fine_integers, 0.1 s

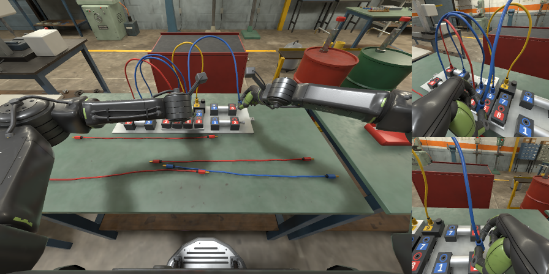R 620 -139 138, 22 50 -84, 94 -34 4, 3, tips 19 34 107, 20 58 108, 7 46 62, -10 43 56, -22 42 50. L 568 64 141, 42 -36 -83, -70 -72 -4, 3, tips 18 -34 107, 18 -58 108, 7 -46 62, -10 -43 56, -22 -42 50. Base. Head 0 49. Camera 103 -1 527, 66 0 -75, 0 -100 0
61986,-13879,13755,-22540,-16005,-6955,314,1908,3357,10696,1985,5774,10804,665,4567,6220,-1001,4264,5554,-2183,4198,5050,56831,6382,14059,26326,-10915,8126,332,1804,-3364,10677,1829,-5839,10774,651,-4553,6224,-979,-4343,5605,-2235,-4158,5048,0,0,0,11,8505

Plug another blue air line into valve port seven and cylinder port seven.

66271,-13726,13446,-22042,-16750,-7057,0,2058,5199,9598,2238,4074,9701,667,4565,6228,-1024,4223,5583,-2126,4155,5085,59814,3684,13220,27245,-9549,8609,0,1903,-4408,10131,1958,-5079,10409,654,-4550,6151,-984,-4347,5613,-2206,-4152,5041,-9,10,-3,14,8503
